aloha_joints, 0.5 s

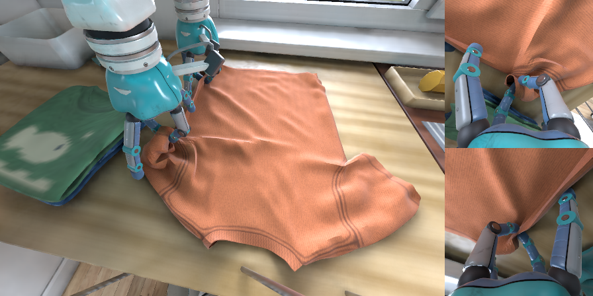R joints 76 -4 -69 39 66 -81 -12, 506 47 10, 3 -4 -100, 37 93 -2, 0, tips 0 -8 120, 81 0 120, 0 5 117, -82 0 119. L joints 79 35 -95 118 -108 71 -12, 315 92 28, -1 0 -100, -41 -91 1, 0, tips 0 8 120, 75 0 122, 0 -4 118, -75 0 122. Torso joints 401. Base. Head 0 56. Camera 148 0 240, 56 0 -83, 0 -100 0
[1.384, 0.615, -1.662, 2.060, -1.885, 1.234, -0.210, 0.00, 0.000, 0.008, 0.120, 0.075, 0.000, 0.122, 0.000, -0.004, 0.118, -0.075, 0.000, 0.122, 1.325, -0.070, -1.200, 0.677, 1.153, -1.407, -0.205, 0.00, 0.000, -0.008, 0.120, 0.081, 0.000, 0.120, 0.000, 0.005, 0.117, -0.082, 0.000, 0.119, 0.401, 0.000, 0.000, 0.000, 0.002, 0.979]

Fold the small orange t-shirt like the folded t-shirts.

[1.385, 0.614, -1.661, 2.059, -1.883, 1.235, -0.211, 0.00, 0.000, -0.004, 0.113, 0.075, 0.000, 0.122, 0.000, 0.011, 0.108, -0.076, 0.000, 0.122, 1.311, -0.048, -1.205, 0.717, 1.147, -1.413, -0.187, 0.00, 0.000, 0.004, 0.113, 0.079, 0.000, 0.121, 0.000, -0.010, 0.108, -0.083, 0.000, 0.118, 0.401, 0.000, 0.000, 0.000, 0.002, 0.978]
